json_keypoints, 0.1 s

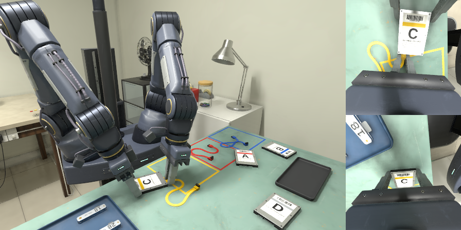R 391 -59 866, 4 34 -94, -99 12 0, 69. L 421 45 865, -2 -17 -98, -99 12 0, 13. Camera 882 -207 1262, -81 47 -35, 50 86 -1
{"right": {"points": [386.2, -99.9, 979.3, 435.0, -64.6, 866.4, 346.4, -54.3, 866.5]}, "left": {"points": [422.9, 66.2, 983.1, 404.3, 47.2, 864.9, 436.9, 43.4, 865.0]}}

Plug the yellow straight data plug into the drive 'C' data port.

{"right": {"points": [386.2, -99.7, 978.7, 442.4, -65.2, 865.7, 338.9, -53.2, 866.0]}, "left": {"points": [422.7, 65.8, 982.6, 396.7, 48.3, 864.3, 444.2, 42.8, 864.4]}}
